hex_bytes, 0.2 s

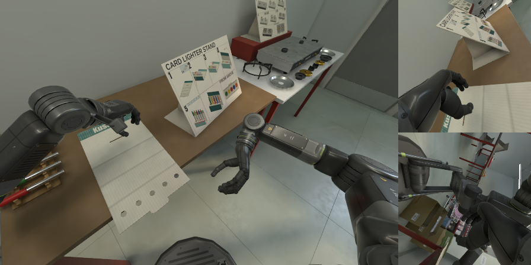R 75 460 200, -86 36 -36, 40 5 -92, 38, tips 15 21 125, 21 73 125, 4 73 125, -12 74 122, -27 76 109. L -223 376 351, -5 99 16, -31 14 -94, 38, tips 15 -20 124, 24 -73 125, 7 -73 125, -10 -40 66, -22 -39 60. Base. Camera 490, 2 75 66, 100 -3 0

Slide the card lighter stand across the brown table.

81485F8857EC7B3ADD9B88008008008008008008008008008008008008008008007FE8B187A7D381D87E9A7800800800800800800800800800800800800800800800800800800
